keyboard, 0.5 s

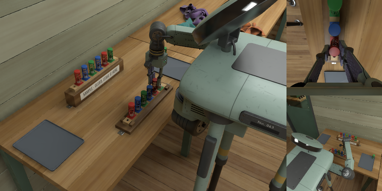R 65 773 1055, 0 100 0, -84 0 54, 25. Base. Camera 882, 1 63 77, 100 -1 0

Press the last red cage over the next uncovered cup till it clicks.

> f11 x9
